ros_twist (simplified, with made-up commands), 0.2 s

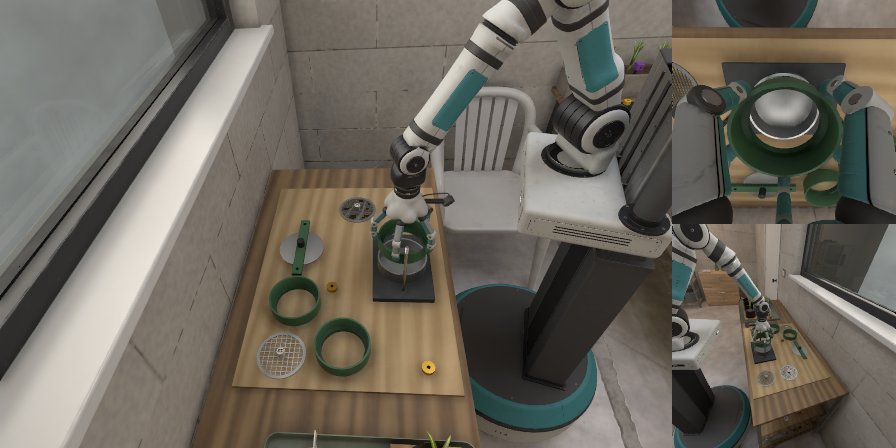R 420 227 143, 0 0 -100, 62 79 0, 124, tips 0 -70 147, 68 -22 147, 42 57 147, -41 56 147, -65 -22 147. Base. Camera 299 939 903, 28 -65 -70, -94 -33 -6

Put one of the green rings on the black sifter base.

twist: {linear: {x: -0.002, y: 0.002, z: -0.087}, angular: {x: 0.00, y: 0.00, z: 0.00}}
gripper: {position: 0.110}
thumb: {thumb_x: 0.000, thumb_y: 0.000, thumb_z: 0.000}
index: {index_x: 0.000, index_y: 0.000, index_z: 0.000}
middle: {middle_x: 0.000, middle_y: 0.000, middle_z: 0.000}
ring: {ring_x: 0.000, ring_y: 0.000, ring_z: 0.000}
little: {little_x: 0.000, little_y: 0.000, little_z: 0.000}
cmd_vel: {linear: {x: 0.000, y: 0.000}, angular: {z: 0.00}}
